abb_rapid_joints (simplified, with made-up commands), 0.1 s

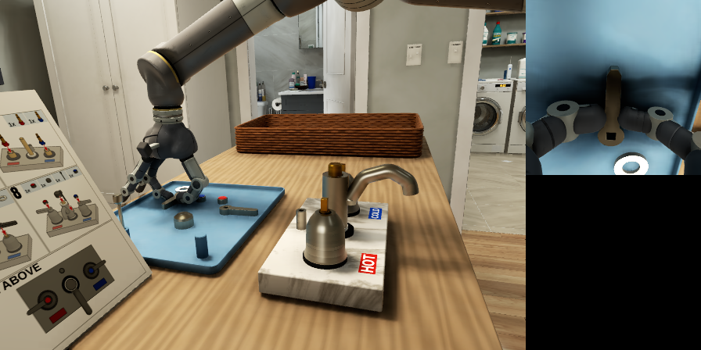R joints 10 71 13 44 -34 74 -25, 841 -59 847, 5 0 -100, 99 9 5, 9, tips 0 -19 157, 30 116 164, 0 14 159, -30 118 162. Torso joints 777. Base. Camera 327 537 1117, 43 -86 -28, -90 -43 -5
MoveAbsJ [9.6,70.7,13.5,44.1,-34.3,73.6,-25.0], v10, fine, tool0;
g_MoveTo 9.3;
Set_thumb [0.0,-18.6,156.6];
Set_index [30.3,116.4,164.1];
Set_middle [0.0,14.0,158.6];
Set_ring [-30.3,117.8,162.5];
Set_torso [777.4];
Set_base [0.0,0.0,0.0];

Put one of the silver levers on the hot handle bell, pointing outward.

g_MoveTo 0.0;
Set_thumb [0.0,-13.8,154.8];
Set_index [30.3,109.4,169.1];
Set_middle [0.0,6.9,155.5];
Set_ring [-30.3,109.8,168.5];
Set_base [0.1,0.0,0.0];
